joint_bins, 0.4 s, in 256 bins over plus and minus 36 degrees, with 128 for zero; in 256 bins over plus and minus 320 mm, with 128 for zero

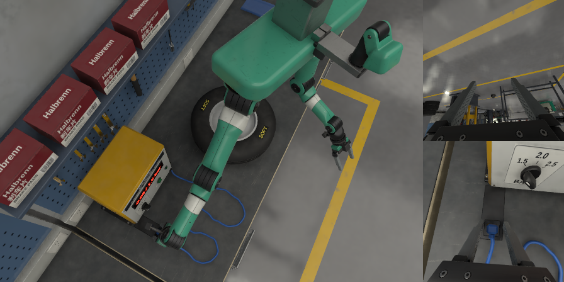R joints 73 43 38 154 82 93, 33 -672 885, -42 -13 -90, -31 95 0, 44. L joints 0 -3 77 -1 -33 1, 389 199 781, 65 0 -76, 0 100 0, 80. Torso joints 372. Base. Camera 314 -631 2207, -30 28 -91, 69 72 0

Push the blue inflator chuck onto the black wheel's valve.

128 128 128 128 128 128 17 128 128 128 128 128 128 255 128 128 128 128
